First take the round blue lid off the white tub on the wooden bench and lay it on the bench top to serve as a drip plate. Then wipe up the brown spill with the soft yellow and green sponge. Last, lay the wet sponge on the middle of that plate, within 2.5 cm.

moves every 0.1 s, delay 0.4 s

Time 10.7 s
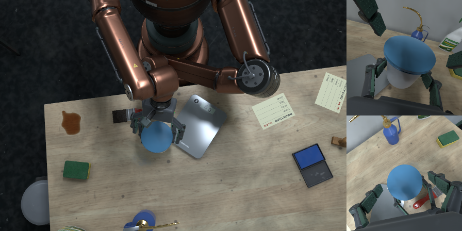C579 R486749282488587453403500524138e449690388 L486767282503548412400500496097e562700318

hold
hold
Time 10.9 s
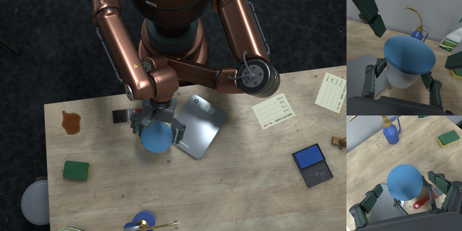C579 R486749282488587453403500524138e449690388 L486767282503548412400500496097e562700318

hold
hold
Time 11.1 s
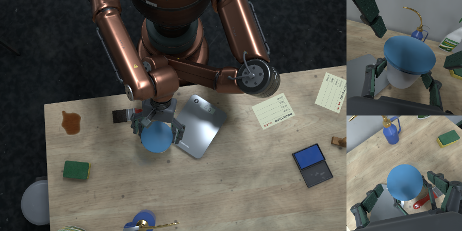C579 R486749282488587453403500524132e449690388 L486767282503548412400500496097e562700318

hold
hold
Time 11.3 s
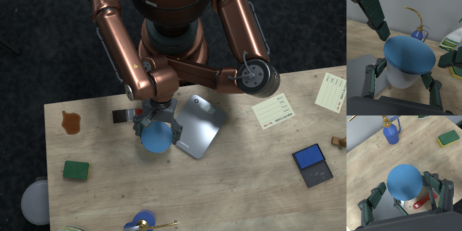C579 R486749282488587453403500524116e449690388 L486767282503548412400500496097e562700318

hold
R499497500
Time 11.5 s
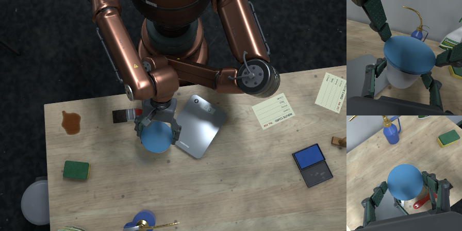C579 R486749282488587453403500523111e449689388 L486767282503548412400500496097e562700318

R499494500
R499490500
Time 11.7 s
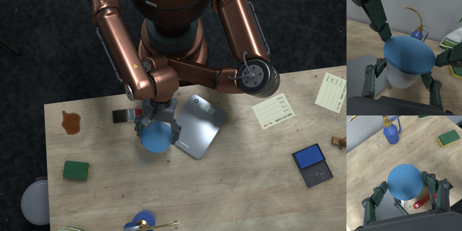C579 R486749282489587453403500523111e449689388 L486767282503548412400500496097e562700318

R499487501
R499484501
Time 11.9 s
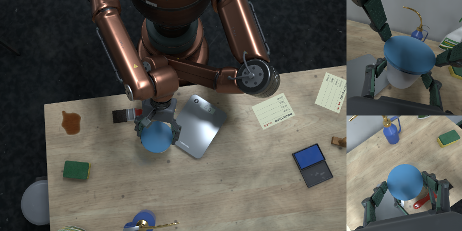C579 R486749282489587453403500523111e449689388 L486767282503548412400500496097e562700318

R500483501
R501486501
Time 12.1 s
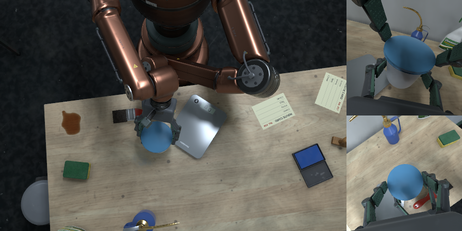C579 R486748282489587453403500523111e449689388 L486766282503548412400500496097e562699318

R500488500
R500492501
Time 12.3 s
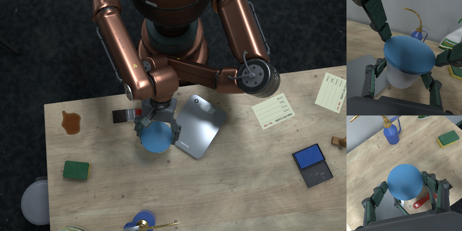C579 R486746282488587453403500524111e449688388 L486766282503548412400500496097e562700318

hold
hold
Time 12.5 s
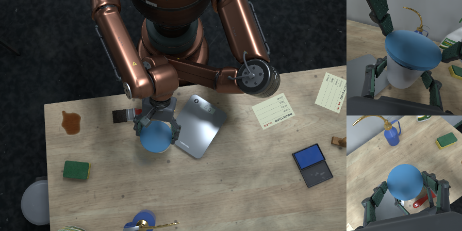C579 R486745282488587453403500524111e450688388 L486767282503548412400500496097e562700318

hold
hold
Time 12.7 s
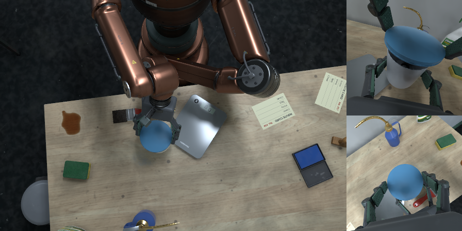C579 R486742282488587453403500524111e450687389 L486767282503548412400500496097e562700318

R497499500 L506499499500499500500
R492499499 L514499497
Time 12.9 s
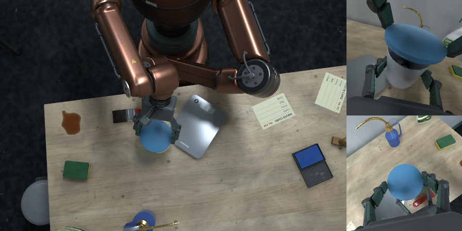C579 R486742282488587453403500524111e450686389 L486767282503548412400500496097e562700318

R483500498 L529499493500498500500
R474500497 L543500489500498500500e539491516
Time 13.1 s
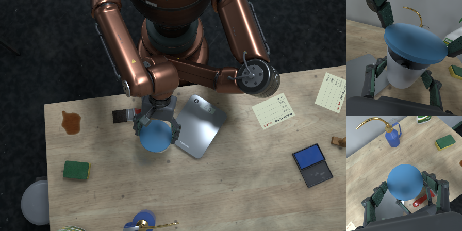C579 R486741282488587453403500524111e450686389 L486767282503548412400500496097e562700318

R464500496500499499500 L557500486500497500500e552487523
R455500495 L566499484500497500500e559484530
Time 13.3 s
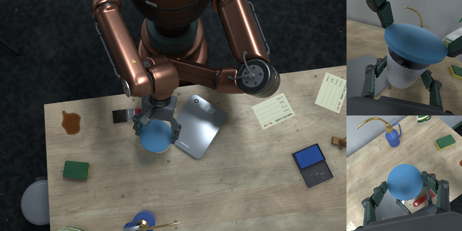C579 R486741282488587453403500524111e450686389 L486767282503548412400500496097e562700318

R448501494 L571499483500496500500
R445502493500499500500 L573499482499496500500
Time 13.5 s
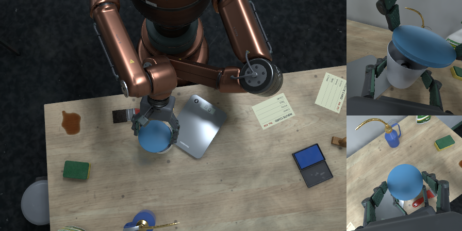C579 R484741282488587453403500524111e449686389 L490767281504548412400500495097e566699319

R444506494 L574499482499496500500
R445510494 L575500482499496500500
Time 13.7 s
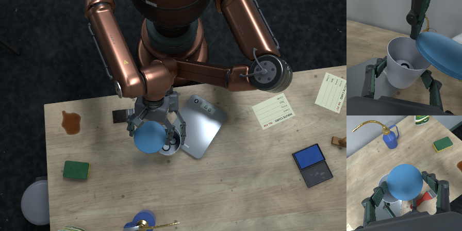C579 R479742281488587453403500523111e445686388 L497767279505548412400500494097e573697322

R447517494 L574499482500496500500
R450523494500499500500 L574499482500496500500
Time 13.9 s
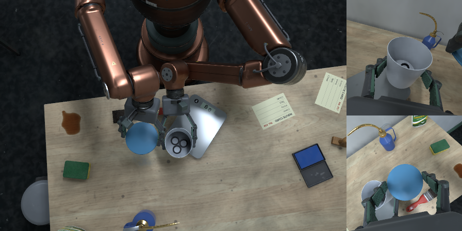C579 R470742280489587452403501523111e435685389 L511766276507548413400500492097e587694330

R457533495 L574498482500496500500
R463540496 L575499482500496499500
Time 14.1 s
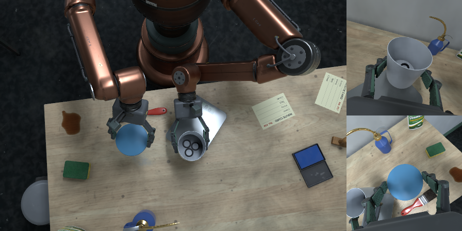C579 R463742279489587452403500522111e433686389 L520767274509548413401500490097e592693333

R474548497 L574499482500496500500
R482551498 L575499482500496500500e523486540
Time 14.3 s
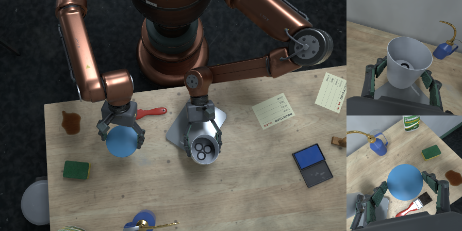C579 R455744278489587452402500522111e427687389 L531767271510548413401500488097e599690340

R489554499 L575499482500496500500e520488537
R494554500 L574500482500497500500
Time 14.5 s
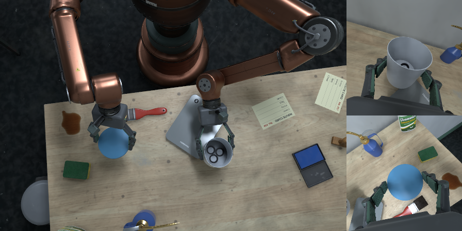C579 R448748277490587452402500521111e423690389 L543767268512548413401500486097e606687347

R496551500 L573505483500497500500
R498545501 L569512484500497500500
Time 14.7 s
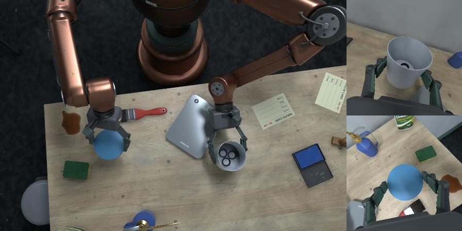C579 R443756276490587452402500521111e420694389 L554767265514548413401500484097e610685354

R498537500 L557522487500497500500
R498530501 L542530491
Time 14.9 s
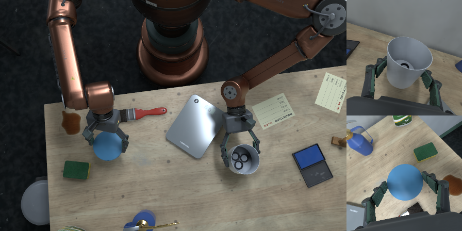C579 R441764276490587453402500521111e419698389 L566767262516548414402500482097e613682360

R498522500 L525532495
R499517501 L514528497
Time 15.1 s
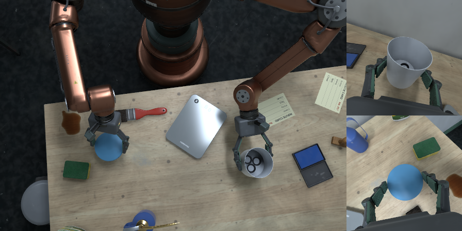C579 R440774275490587452402500521111e419705388 L580767258517548414402500480097e616681366

R500512500 L507522499
R500509501 L503516500
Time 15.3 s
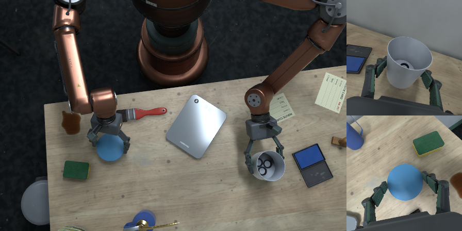C579 R440779276490587452402500521111e419707388 L587770257518548414402499479097e616680366

hold
R499503501500500500515 L500505501500500500525
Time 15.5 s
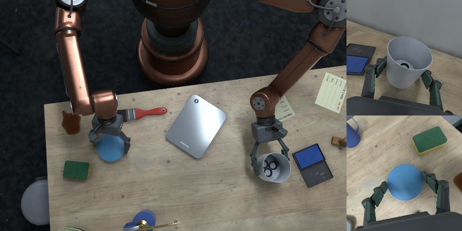C579 R439784275490587452402500521111e419710388 L593776255519548414402500478097e615682363

hold
hold
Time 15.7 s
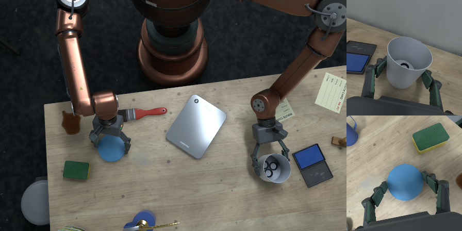C579 R439785275490587452402500521111e420711388 L594780255519548414403500478097e614683361

hold
hold
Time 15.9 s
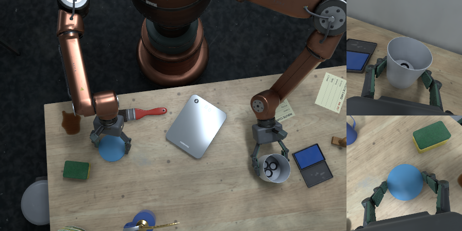C579 R439786275490587452402500521111e420711388 L594781255519548414402500478097e614683360

hold
hold
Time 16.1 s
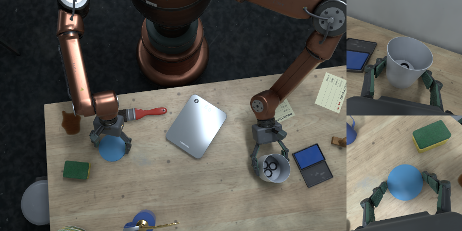C579 R439787275490587452402500521118e420711388 L594782255519548414403500478102e613683360

hold
hold
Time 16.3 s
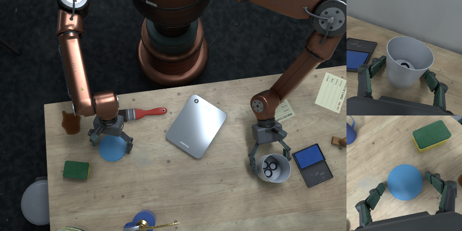C579 R439787276490587452402500521126e420712388 L594782255519548414403500478121e613683360

hold
L499498500
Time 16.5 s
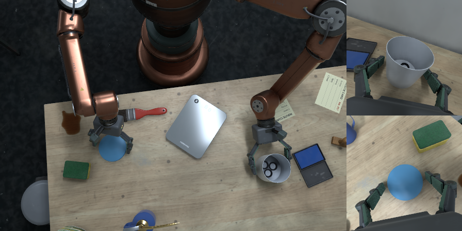C579 R439787276490587452402500521126e420712388 L594782255519548414403500478122e613683360

hold
hold
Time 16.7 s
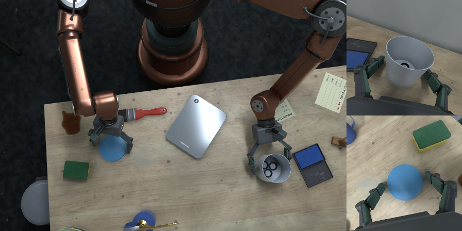C579 R439787276490587452402500521126e420712388 L594782255519548414403500478122e613683360

hold
R500494500 L499493503
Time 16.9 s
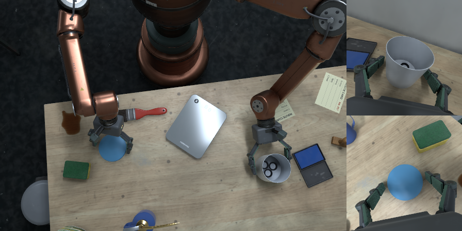C579 R439787276490587452402500521126e420712388 L594782255519548414403500478122e613683360

R500486501 L499486505
R499473504 L498471509
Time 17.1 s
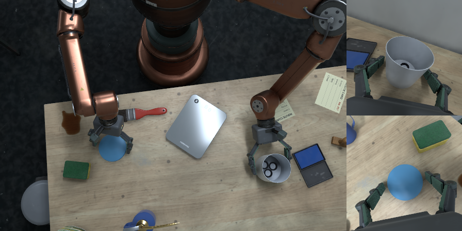C579 R439787276490587452402500521126e420712388 L594781255519548414403500478122e613683360

R499463511 L497457514e514487535
R498462526501499500500 L494445517
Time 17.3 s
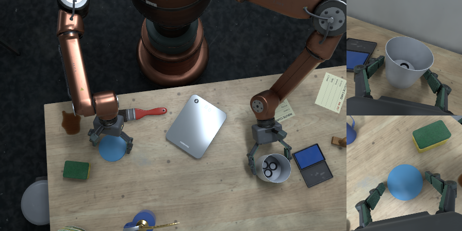C579 R439787276490587452402500521126e420712388 L594781255519548414403500478122e613683360

R496469544503498499500e453455518 L488441518501501500500
R494478560504498499500 L475451514502501500500
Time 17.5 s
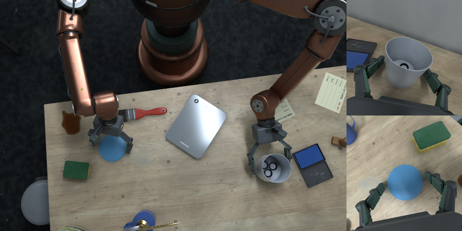C579 R439786275490587452402500521126e420711388 L594780255519548414403500478122e614683361

R492486569505498499500 L458466508504502500500
R492490573505498499500 L442483502506503501500
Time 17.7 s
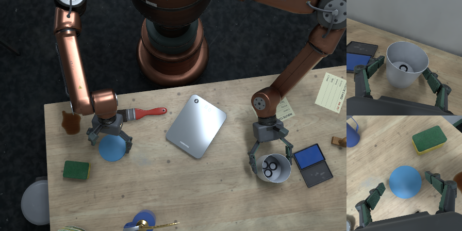C579 R439781276490587452402500521126e418707389 L594775257520548414403500478122e616681365

R492492575506498499500 L432495498507504501500
R493492576506498499500 L427501496508504501500
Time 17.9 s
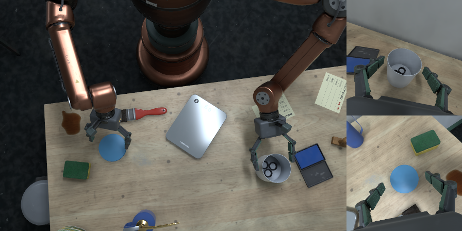C579 R439775281490587453402500521126e411700391 L593766260519548415403500478122e618678373

R493491576506498499500 L424503496508504501500
R493492576506498499500 L423504496508504501500
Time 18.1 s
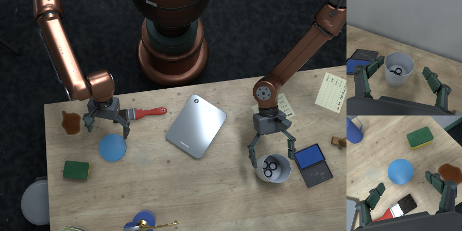C579 R438772294491588454402500519126e398690397 L585758262518550415402500479122e618676375

R493492576506498499500 L422505496508504501497
R493492575506498499500 L422505496508504501500
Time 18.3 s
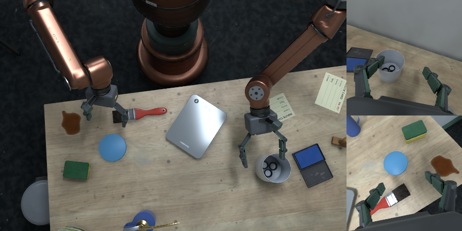C579 R437771302492589456402500518126e394687400 L578758261517553417402500480122e618677373

R493492575506498499500 L423504497508504501500
R493492575506498499500e472480540 L423504497508504501500
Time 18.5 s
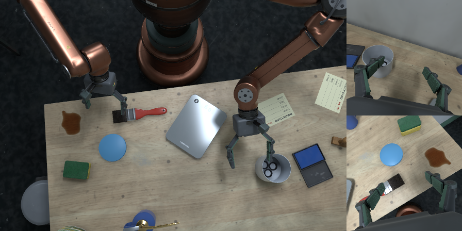C579 R435769317493591458401500517126e385680408 L563758260514557419401500483122e614680362

R493491575506498499500e474479542 L423504498508504501500
R493491576506498499500 L423504498508504501500e453511454
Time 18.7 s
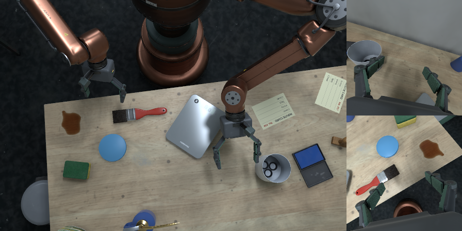C579 R434768328493592460401500516126e380677414 L551759259512561422401500485119e609683354

R493492576506498499500 L423503498508504501500
R493492575506498499500 L423504499508504501500
